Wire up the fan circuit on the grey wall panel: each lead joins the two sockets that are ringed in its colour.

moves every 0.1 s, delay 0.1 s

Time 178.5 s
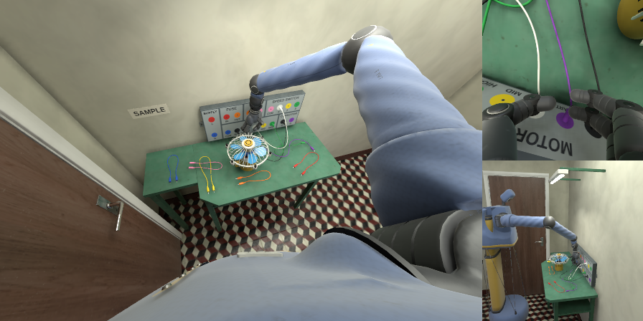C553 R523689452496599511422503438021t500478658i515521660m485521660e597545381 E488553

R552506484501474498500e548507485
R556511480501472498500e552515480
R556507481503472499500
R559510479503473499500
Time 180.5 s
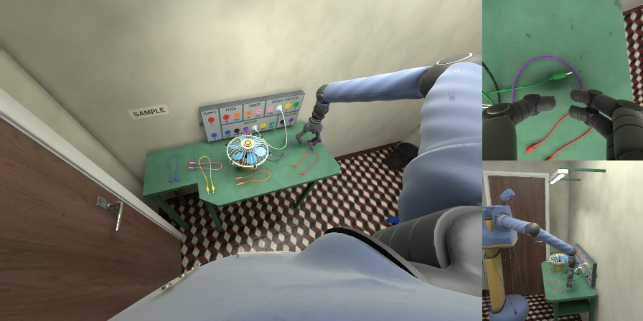C553 R613701439499600494600501504021t500478658i515521660m485521660e643552357 E488553

R519504497501469499500
R515503498501477499500
R509501498501485500500
R505500498501491500500
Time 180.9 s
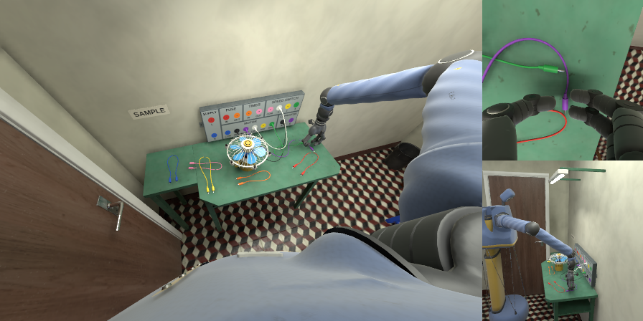C553 R620703439502600495593500538021t500478658i515521660m485521660e644550357 E488553

hold
R500498498500499500500
R499498499
hold
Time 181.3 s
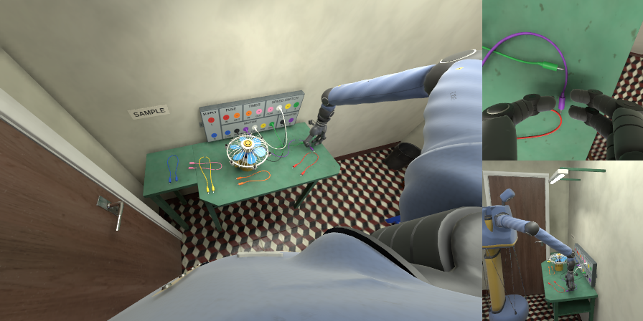C553 R621704438501600496590500543021t500478658i515521660m485521660e644550357 E488553

hold
hold
R500505498500501499500
R501511497500503499500
R501513498
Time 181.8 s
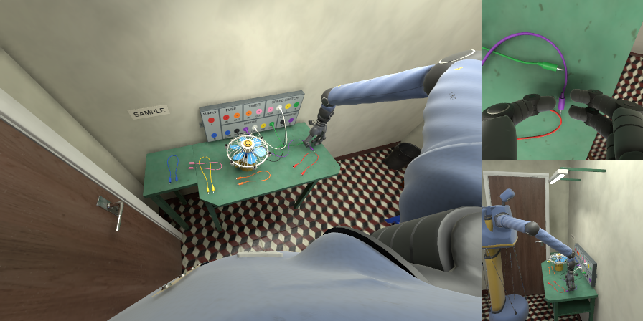C553 R621705438502600496591500542021t500478658i515521660m485521660e644551357 E488553

R500511499
R499508498
R499505498
hold
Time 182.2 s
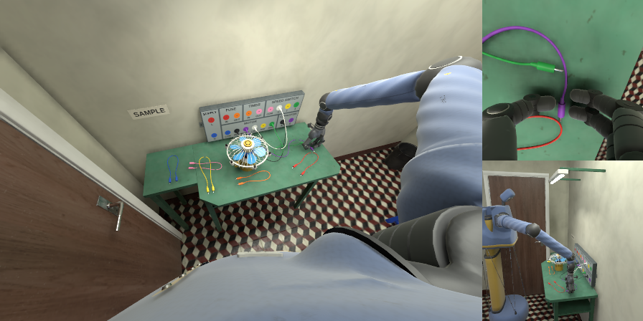C553 R621711438502600495591500540021t500478658i515521660m485521660e642555358 E488553

hold
Rt500504500i500496500m500495499
Rt500505500i500495500
Ri500495500m500495500
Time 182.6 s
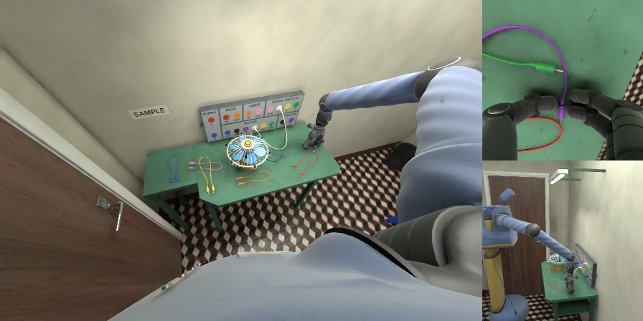C553 R621711438502600496591500540017t500480658i515519660m485519660e642555358 E488553

Rt500503500i500495500m500495500
Rt500503500i500496500m500495500
Rt500503500i500496500m500495500
Rt500499500i500496500m500501500
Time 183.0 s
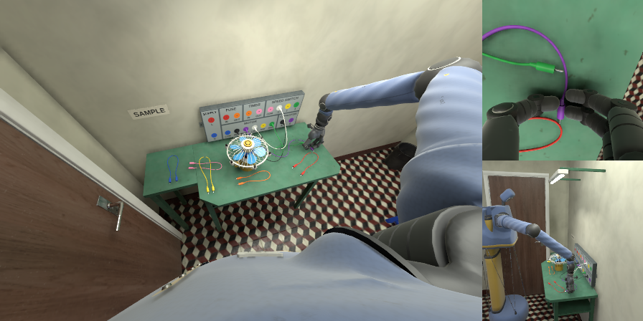C553 R621711438502600496591500540007t500484659i515513660m485513660e642555358 E488553

Ri500495501m500501500
Ri500495500
Ri500495500
Ri500495500
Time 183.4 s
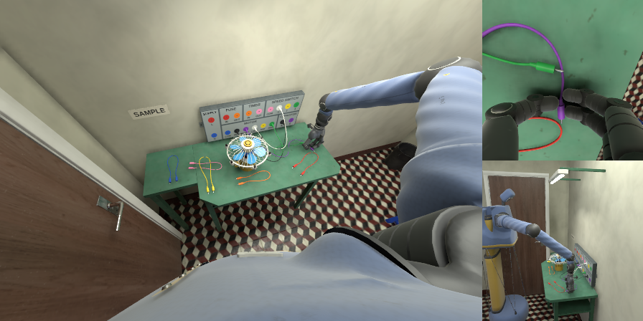C553 R621711438502600496591500540007t500482659i515509660m485514660e642555358 E488553

Ri500495500
Rt500504499i500499499m500497499
Rt500509496i500496497m500493497
Rt500513493i500492495m500489495
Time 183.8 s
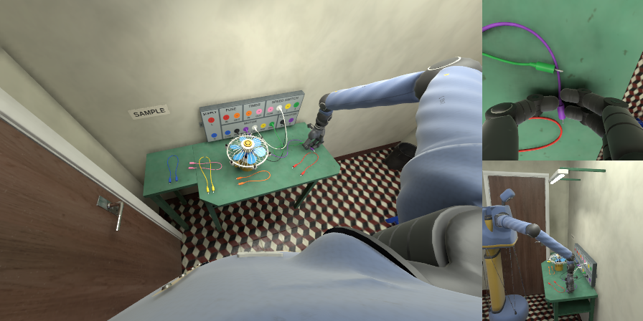C553 R621711438502600496591500540004t500483659i515506660m485514660e642555358 E488553

Rt500512493i500491495
Rt500508496i500494497m500493497
Rt500505498i500497499m500494498
Ri500496498
